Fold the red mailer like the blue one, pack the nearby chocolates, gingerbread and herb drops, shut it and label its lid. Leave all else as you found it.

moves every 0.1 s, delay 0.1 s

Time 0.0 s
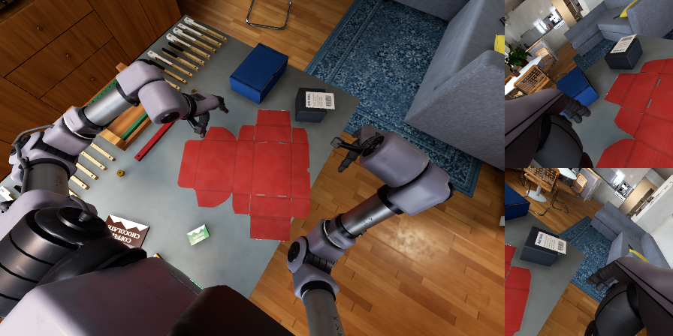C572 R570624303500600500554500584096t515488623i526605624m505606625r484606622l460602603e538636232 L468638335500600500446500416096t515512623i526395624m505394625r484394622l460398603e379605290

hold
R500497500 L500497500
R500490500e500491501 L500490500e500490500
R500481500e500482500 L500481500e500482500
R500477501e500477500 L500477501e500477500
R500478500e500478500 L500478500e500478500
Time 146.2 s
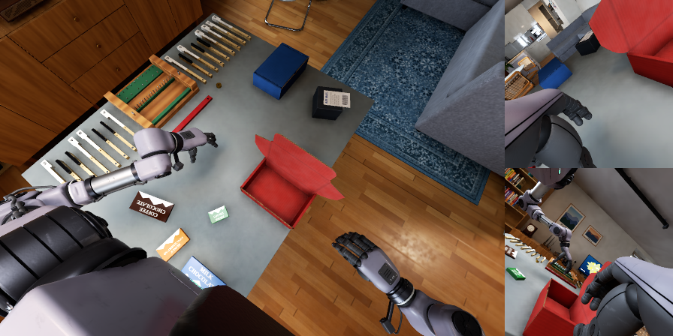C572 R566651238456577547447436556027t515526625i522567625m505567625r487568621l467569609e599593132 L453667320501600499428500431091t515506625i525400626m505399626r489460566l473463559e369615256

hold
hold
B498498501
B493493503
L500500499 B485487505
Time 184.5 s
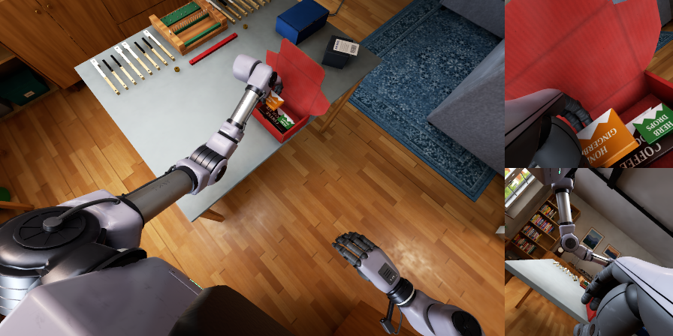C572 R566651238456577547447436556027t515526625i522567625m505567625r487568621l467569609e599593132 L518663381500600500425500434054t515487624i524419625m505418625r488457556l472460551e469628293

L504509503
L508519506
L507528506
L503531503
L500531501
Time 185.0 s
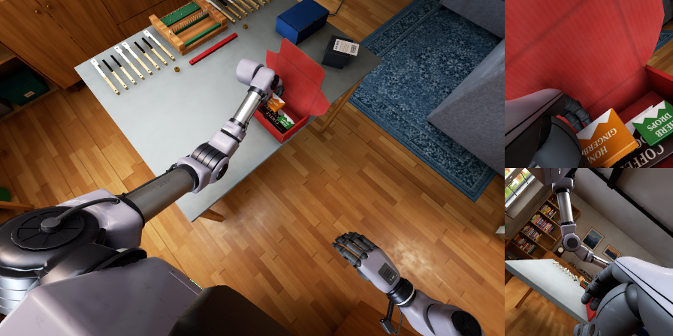C572 R566651238456577547447436556027t515526625i522567625m505567625r487568621l467569609e598593132 L520670383500600500425500434054t515487624i524419625m505418625r488457556l472460551e470626294

L500526500
L501518500
L500511500t501493500i500503500m500503500
L500505500t500498500i500501500m500501500
Lt500501500i500499500m500499500
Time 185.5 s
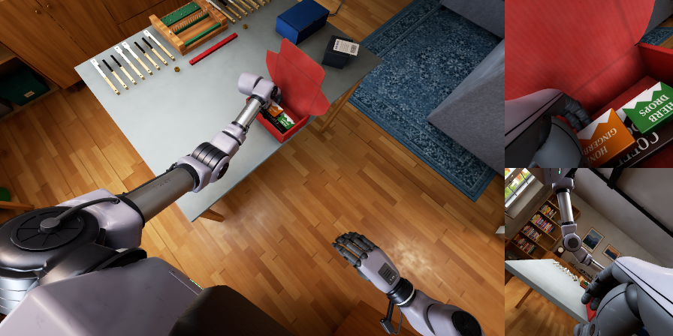C572 R566651238456577547447436556027t515526625i522567625m505567625r487568621l467569609e599593132 L520682383500600500425500434054t515487624i524418625m505418625r488457556l472460551e470626295

hold
Lt500501500i500499500m500499500
Li500499500m500499500
Lt500503500i500497500m500497500
Lt500505500i500496500m500496500r500501503l500501502
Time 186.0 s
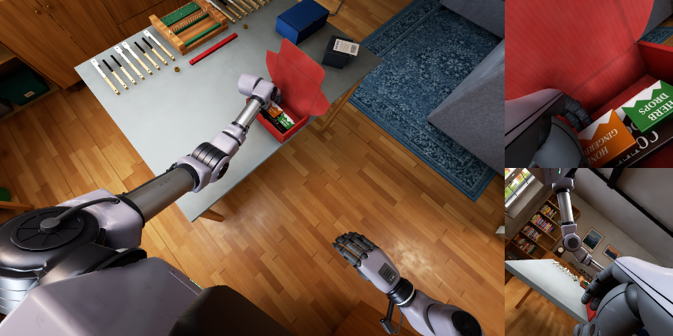C572 R566651238456577547447436556027t515526625i522567625m505567625r487568621l467569609e599593132 L520682383500600500425501434058t515490624i524417625m505416625r488457556l472460551e470626295

Lt500504500r500501505l500501504
Lr500501505l500501505
Lr500501505l500501505
Lr500501504l500501504
Lr500502504l500501503
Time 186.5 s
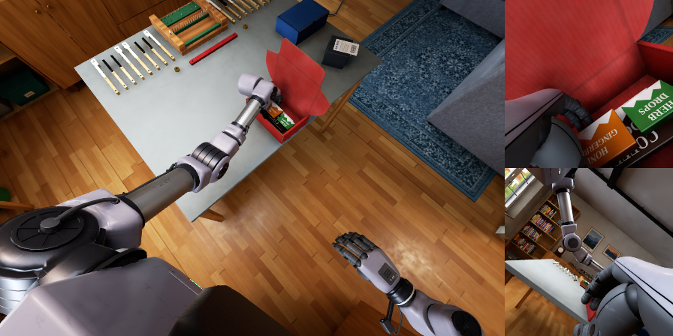C572 R566651238456577547447436556027t515526625i522567625m505567625r487568621l467569609e599593132 L520682383500600500425500434066t515494624i524413625m505413625r489459563l473462557e470626295

hold
hold
Ll500500501
hold
L501500500
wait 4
Rt500496501i500506502m500502501r500499500
Rt500485502i502518503m500512502r501488493l501495499
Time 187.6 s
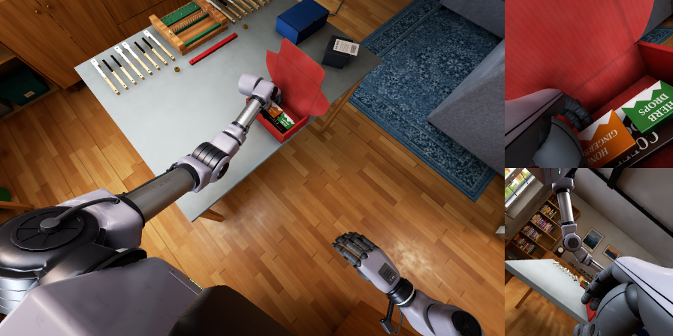C572 R566651238456577547447436556027t515526625i522568625m505568625r487568621l467569609e599593132 L520682383500600500425500434066t515494624i524413625m505413625r489460566l473462560e471626295

Rt500472501i503530501m500526502r502475476l505477488
Rt500469498i503529498m500531500r501474456l506468468
Rt500477496i502519496m500526497r500486458l504477459
Rl501494468
Rr500501489l499501483
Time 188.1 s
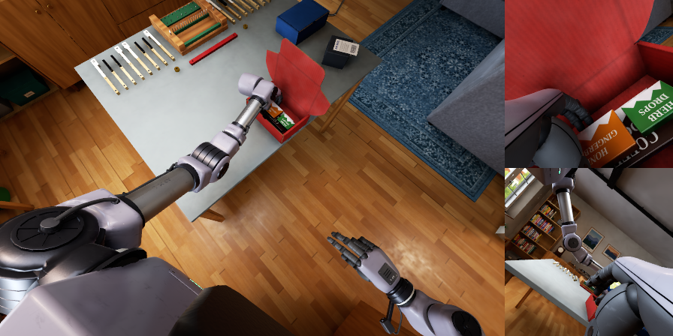C572 R566651238456577547447436556096t515490624i526603625m505604626r489539573l474536571e599593132 L520682383500600500425500434066t515494624i524413625m505413625r489460566l473462560e471626295

Rm500501500l500501493
R502499502499500502500t500501500i500499500m500497500r500501497 L500497500
R514494510496501512500t500505501i500495500m500494500 L500480500
R528490520492501523500t500508501i499493500m500491500 L499462499
R536492526488498529500t500510501i499491499m500490500 L493456495
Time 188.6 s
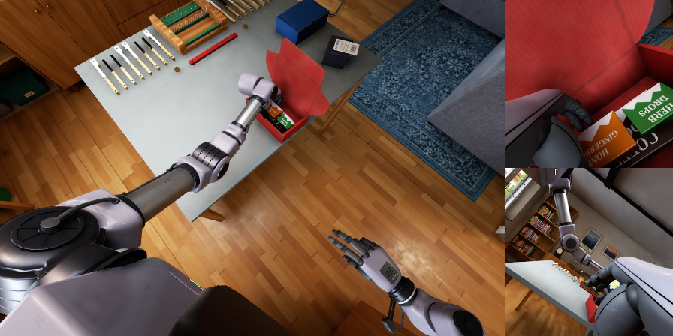C572 R569649240449574544455433559094t515491624i525599626m505602625r489540566l473537560e595603135 L520677383501600500425501434066t515494624i524413625m505413625r489460566l473462560e470626294

R536499527486493530500t500510500i499491499m500489500 L486461489499501500500t500498500i500502500m500502500
R530505524486490528500t500510500i499490500m500489500 L477469479496504498500t500495500i499505500m500505500
R522507520488489523500t500511500i499490500m500490500 L472475471492507495500t500495500m500505500
R512505511492493514500t500507500i499494500m500490500 L470482462485514489500t500495500i500505500m500505500
R504503504t500505500i500495500m500495500 L471486455479522482500t500501500i500501500m500501500
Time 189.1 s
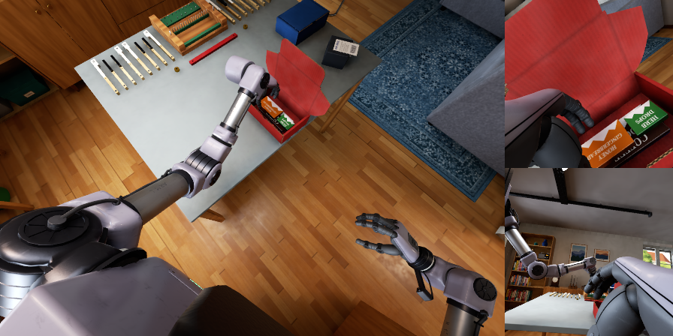C572 R583649251415548520478432570062t515508624i524583625m505585625r489540566l473537560e587630162 L511659373506600494421501439057t515489624i524418625m505418625r489460566l473462560e457634291

Rt500505500i500497500m500496500 L470487451478526477500t500496500i500502500m500502500r500500499l500500499
R500500500500500500500t500505500 L467487448479526475500t500499500r500499500l500501500
Rt500507500i500497500m500496500l500500499 L465488446481526472500i500501500m500501500l500501500
Rt500500501i500499500m500499500 L465489445482525469500t500495500i500503500m500503500r500500499l500500499
Rt500499500 L467492447484522468500t500499500i500501500m500501500r500500501l500499500
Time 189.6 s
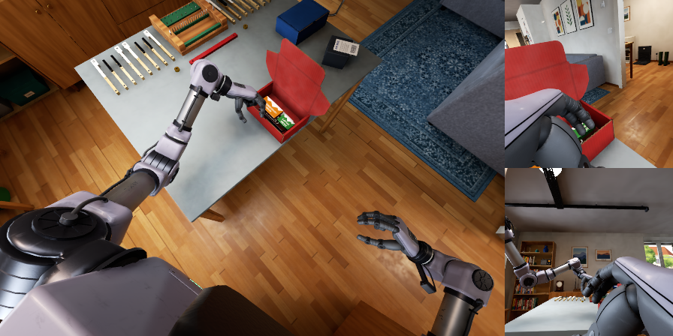C572 R583649251414547519479433571048t515516624i523579625m505578625r489540566l473537559e587631162 L497653345532583454406523476052t515487624i523420625m505420625r489460566l473463559e421634292

Rt500499500i500501500m500501500 L469494451486519469500t500497500i500502500m500502500r500501500
Rm500501500 L472497454488516469500t500501500i500499500m500499500r500500501
L475498460489513471500
L484499475492508481500
L494499491
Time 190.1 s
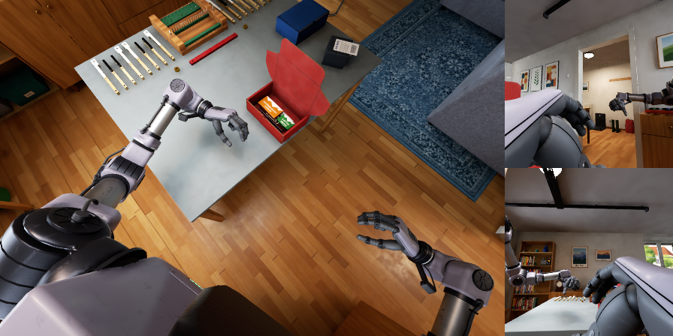C572 R583649251414547519479433571050t515514624i523579625m505579625r489540566l473537559e587631162 L485649322548552430422562493049t515485624i523421625m505421625r489460566l473462560e407633286

hold
hold
hold
hold
B501502499
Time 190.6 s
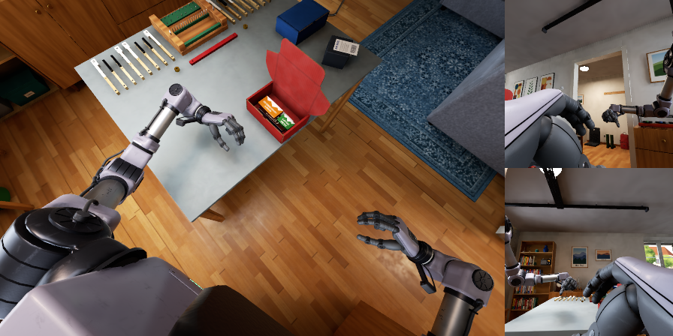C572 R583649251414547519479433571050t515514624i523579625m505579625r489540566l473537559e587631162 L483649320550547427426567493050t515485624i523421625m505421625r489460566l473462560e406633285

B505507498
B510514495
B517522492
B523529489
B528536487
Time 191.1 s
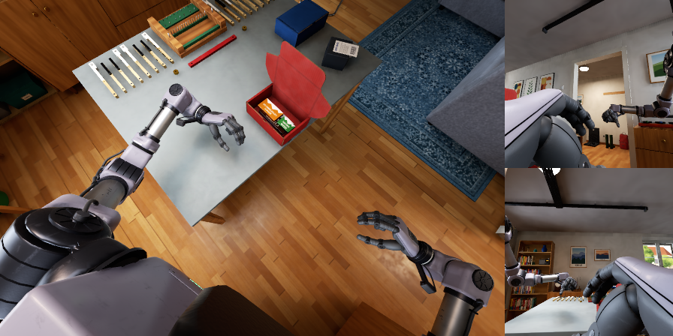C572 R583649251414547519479433571050t515514624i523579625m505579625r489540566l473537559e586631164 L483649320550547427426567493050t515485624i523421625m505421625r489460566l473462560e406633288

B532542484
B536547482
B539550481
R500500501 B542554480
B544556479
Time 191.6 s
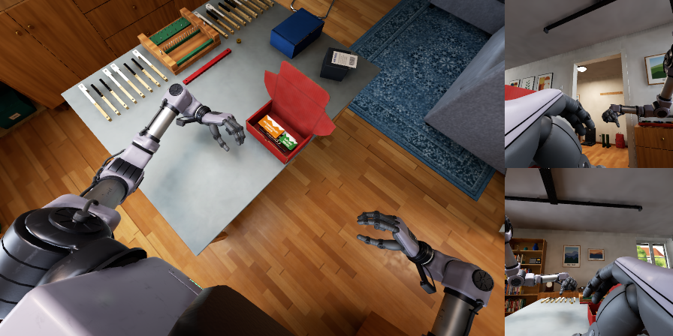C572 R583649251414547519479433571050t515514624i523579625m505579625r489540566l473537559e585631164 L483649320550547427426567493050t515485624i523421625m505421625r489460566l473462560e406633289

B545558478
B544557479
B544556479
B543555479
B541552481
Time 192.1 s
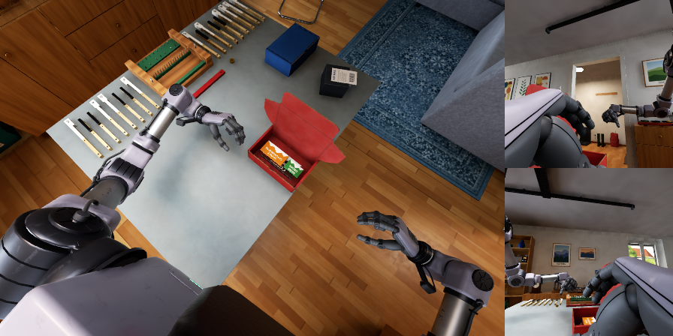C572 R583649251414547519479433571050t515514624i523579625m505579625r489540566l473537559e585631164 L483649320550547427426567493050t515485624i523421625m505421625r489460566l473462560e406633289

B538549482
B534544484
L500500500 B529538486
B525532488
B520526490
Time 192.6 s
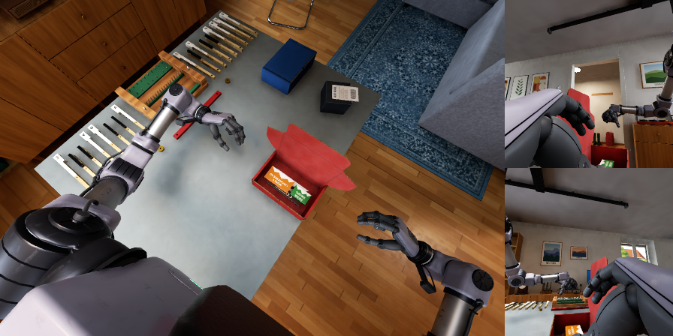C572 R583649251414547519479433571050t515514624i523579625m505579625r489540566l473537559e587631162 L483649320550547427426567493050t515485624i523421625m505421625r489460566l473462560e406633285

B514519493
B508511496
hold
hold
hold
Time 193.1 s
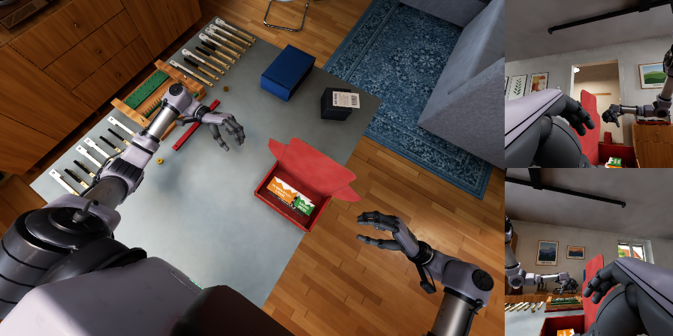C572 R583649251414547519479433571050t515514624i523579625m505579625r489540566l473537559e587631162 L483649320550547427426567493050t515485624i523421625m505421625r489460566l473462560e406633285

hold
hold
R511500512 L519500510500501500500
R521500523500501500500 L537500519
R524498528 L545498522500501500500
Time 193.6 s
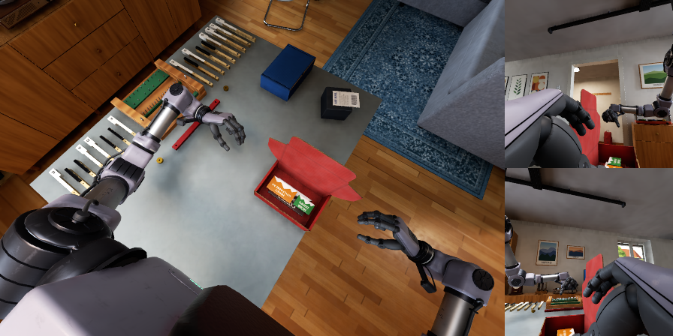C572 R586649254414547519479433571050t515514624i523579625m505579625r489540566l473537559e587632169 L487649322549547426426567493050t515486624i523421625m505421625r489460566l473462560e415635288

R518499522500501500500 L538499516500501500500
R508501513 L527501505
R502501509 L521501497
R494500508500501499500 L515500493
R489501508 L512500492
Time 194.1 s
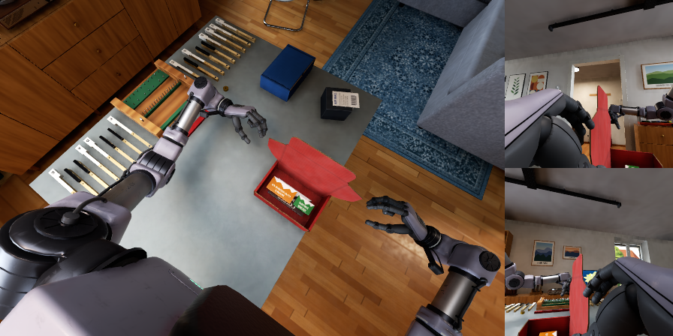C572 R592649263414547520480433571050t515514624i523579625m505579625r489540566l473537559e588632178 L503649327548546426426567494050t515486624i523421625m505421625r489460566l473462560e429636292

R488501507 L508500492
R490500504 L504500492
R490499497 L498500490
R489500491 L495500487
R488501489 L494501484
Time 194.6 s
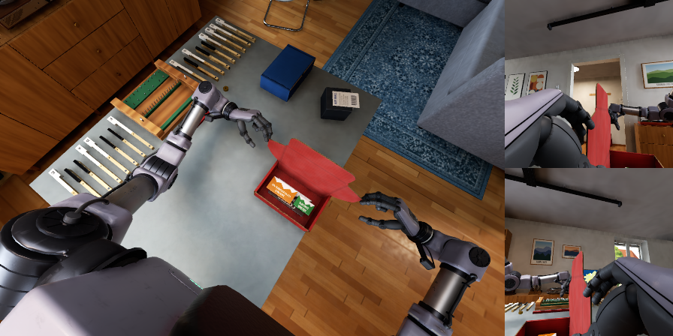C572 R586649265414547521480433572049t515514624i523579625m505577624r489540566l473537559e585634175 L506649323549547426426567494048t515486624i523422625m505423624r489460566l473462560e428638287

R488500491m500504502 L496501484500501500500m500497501
R487500493 L498500485
R486500494m500506502 L499500485m500495502
R485500494m500507502 L500501483i500497501
R484500496m500508502 L501501483i500497500m500493503
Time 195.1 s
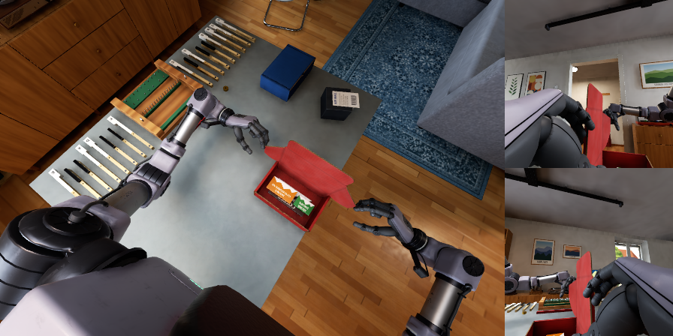C572 R580649260414547521480433572048t515514624i523579625m505575624r489540566l473537559e583635168 L503649316548547426426567494047t515486624i523422625m505425624r489460566l473462560e423641282

R484500498m500508502 L503500484m500492503
R483500499501500500500m500508502 L505500484501500500500
R481501501503500499500 L507501483503500499500i500501500m500494501
R480501503504499497500 L509501482504500497500
R481501504504500496500 L510501483504500497500
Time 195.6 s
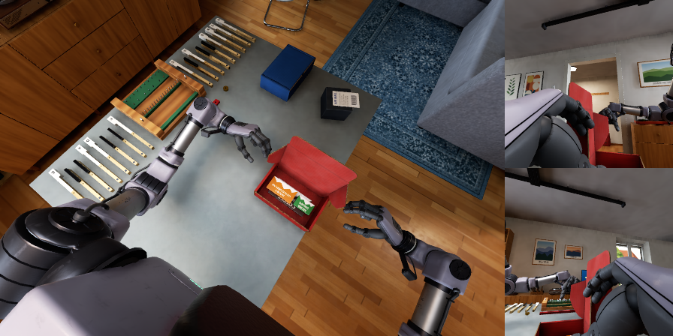C572 R572649259415548522480431570051t515514624i523579625m505581626r489540566l473537559e579637165 L506649307549548427427568496051t515486624i523420625m505419626r489460566l473462560e422644276

R482502505505500496500m500503500 L510502484505500497500
R484503504504500497500m500502500 L509503486504500497500m500498500
R488502504503500498500m500501500 L507502490503500497500m500499500
R494501502502500499500m500501500 L503501495502500498500
R502501497m500501500 L497501501m500499500
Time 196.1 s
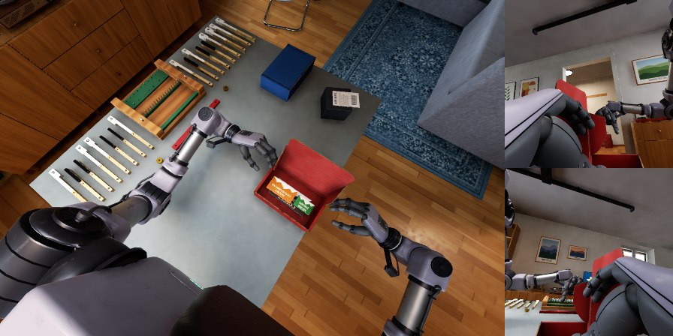C572 R565650262417550525476428566051t515514624i523579625m505582626r489540566l473537559e575640164 L510650301552550430431572500051t515486624i523421625m505419626r489460566l473462560e424646271

R516500488m500501500 L484501511m500499500
R528500479m500499500 L472500520m500500499
R533500476 L467500524
R530500479 L470500523m500501500
R524499487498501502500m500498500 L481499519498499502500m500502500
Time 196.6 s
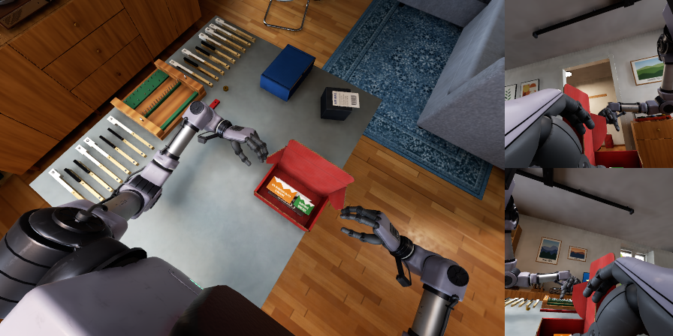C572 R575650254418551526476428565051t515514624i523579625m505581626r489540566l473537559e584632159 L499650308552551431431572501051t515486624i523421625m505419625r489460566l473462560e414640278

R519498496495503504500 L491497516495498503500
R518496504491505507500 L500495518491495506500
R519493510488507509500 L504494522487492509500
R521491516484510512500 L508492526483490511500
R523490520481512515500 L512490528480488513500
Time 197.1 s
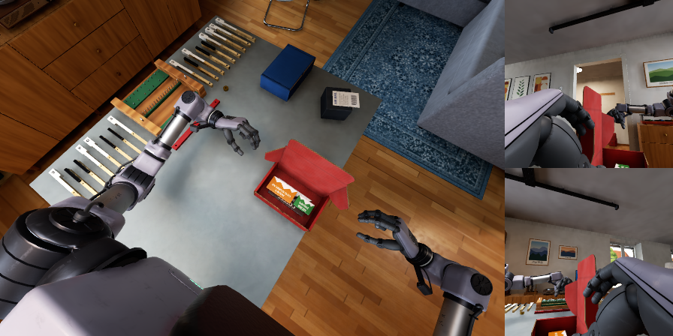C572 R586648254415545526489436576050t515514624i523579625m505579626r489540566l473537559e588629159 L496648319553545428425564485050t515486624i523421625m505420625r489460566l473462560e413638283

R524488525479514517500 L516489530477486515500
R523488527479514517500 L517488530477486516500
R514492518486510511500 L511492519485491510500
L505496507
R500500500
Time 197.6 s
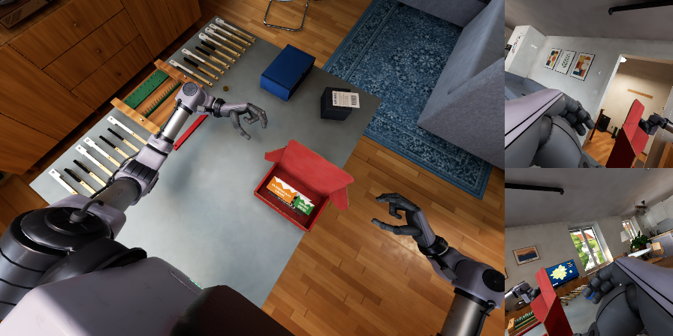C572 R595642265411533531519464591050t515514624i523579625m505579626r489540566l473537559e589629162 L503642331559533426420537452050t515486624i523421625m505420625r489460566l473462560e416637285

hold
hold
hold
R499501499
hold
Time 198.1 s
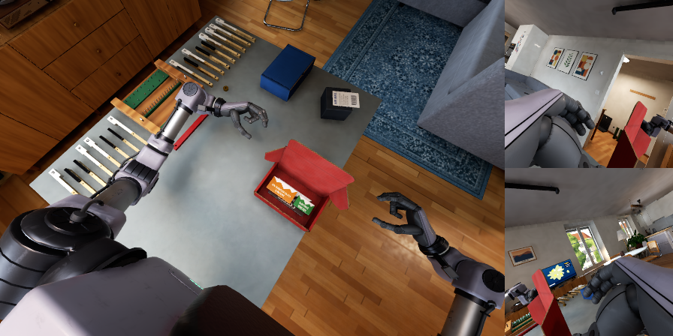C572 R595642265411533532519463591050t515514624i523579625m505579626r489540566l473537559e589629162 L503642331559533426420537452050t515486624i523421625m505420625r489460566l473462560e416637285

hold
hold
R492500510501500499500 L512500496501500500500
R483500520 L524500492502500499500
R479500525502499499500 L529499488
R479499521 L526499487501500499500
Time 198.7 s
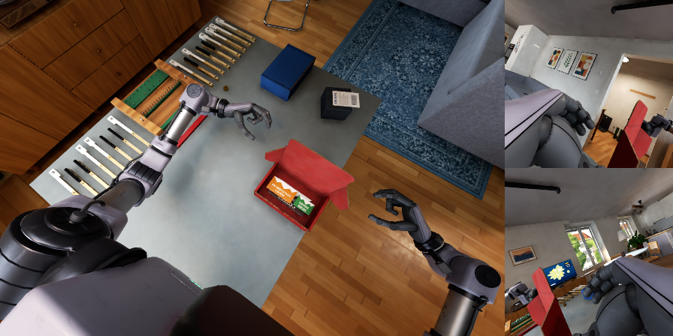C572 R591643270411533532518462591050t515514624i523579625m505579626r489540566l473537559e585633167 L509642329559533427420538453050t515486624i523421625m505420625r489460566l473462560e422640283

R478500517 L523500485
R477500513 L520500483
R478500511 L517501482
R478500508 L515500482
R479500504 L511500481
